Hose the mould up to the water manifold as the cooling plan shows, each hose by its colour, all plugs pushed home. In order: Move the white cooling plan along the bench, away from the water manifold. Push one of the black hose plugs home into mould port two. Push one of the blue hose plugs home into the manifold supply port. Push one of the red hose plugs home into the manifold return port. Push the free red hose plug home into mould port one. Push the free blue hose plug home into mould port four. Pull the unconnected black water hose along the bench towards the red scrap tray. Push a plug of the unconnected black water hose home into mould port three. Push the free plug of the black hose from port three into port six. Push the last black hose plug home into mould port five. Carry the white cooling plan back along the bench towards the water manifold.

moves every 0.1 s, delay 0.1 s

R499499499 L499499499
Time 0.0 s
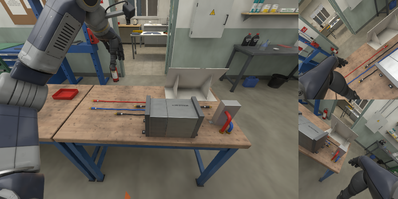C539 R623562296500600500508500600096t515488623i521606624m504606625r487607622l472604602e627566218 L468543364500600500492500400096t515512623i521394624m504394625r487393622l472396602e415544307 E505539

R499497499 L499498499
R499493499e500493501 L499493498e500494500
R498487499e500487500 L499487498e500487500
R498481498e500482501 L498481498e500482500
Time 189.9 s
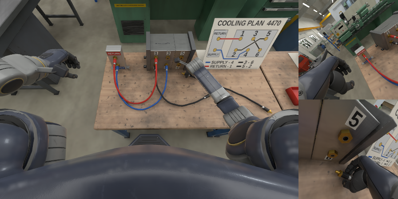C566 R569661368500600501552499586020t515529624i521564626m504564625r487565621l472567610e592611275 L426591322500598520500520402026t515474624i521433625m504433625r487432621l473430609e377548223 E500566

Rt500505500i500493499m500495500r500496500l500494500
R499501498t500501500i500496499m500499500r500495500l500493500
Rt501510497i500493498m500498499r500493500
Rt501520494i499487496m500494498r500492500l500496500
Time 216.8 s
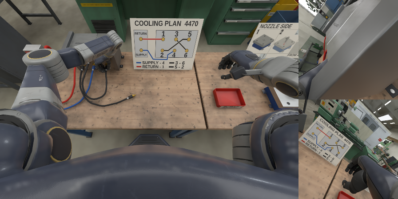C566 R575592320500598521501479598026t515526624i521567625m504568626r488568622l472570610e622542219 L429648371499599488599500488011t516467624i521439626m503443626r488447622l472446609e417574311 E500566

L499497498t499508500i500495499m500491499r500490499l501489500
L499491497t499508500i500495500r500492500l501493500
L500484496t499504500i500498500
L504477492500503500500t500501500e489486497
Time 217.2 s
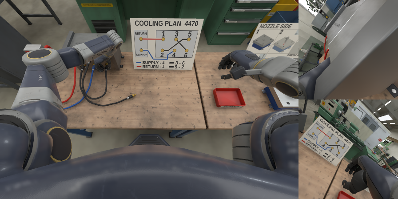C566 R575592320500598521501479598026t515526624i521567625m504568626r488568622l472570610e623542220 L429647372499599488599500489024t515472624i521434625m504433625r487436621l472432610e416573311 E500566

L509474485500507499500t500499500m500501500e484483495
L518479472501514499500
L526488462503521499500
L532500456503526499500e480499487
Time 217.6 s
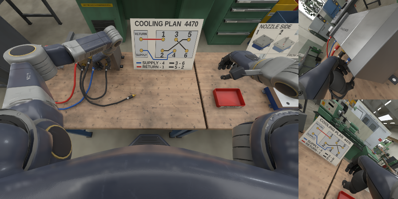C566 R575592320500598521501479598026t515526624i521567625m504568626r488568622l472570610e623542220 L434637365498599489597500477027t515474624i521432625m504433625r488432621l472430610e409568308 E500566

L535508452503527498500i500500501m500500501e486503489
L536513451502528498500e491504492
L535514452502528498500e495504495
L533513456502526497500e498506497
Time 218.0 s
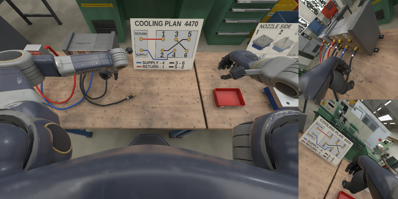C566 R575592320500598521501479598026t515526624i521567625m504568626r488568622l472570610e623542221 L448639345496600495581500441026t515474624i521432626m504433626r488432621l472430610e402568304 E500566

L529512461501522497500e502506500
L523510467501518498500
L518507474501515498500
L513505481500511498500
